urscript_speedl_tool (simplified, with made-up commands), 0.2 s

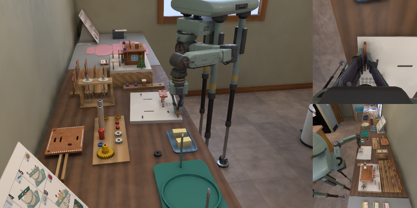R 105 635 1208, 0 100 0, -100 0 -8, 5. Base. Camera 678, 0 45 89, 100 -1 0

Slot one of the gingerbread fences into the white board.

speedl(in_tool([0.000, 0.000, 0.006, 0.00, 0.00, 0.00]), a=5)
rq_move(255)
set_base([0.000, 0.000, 0.00])
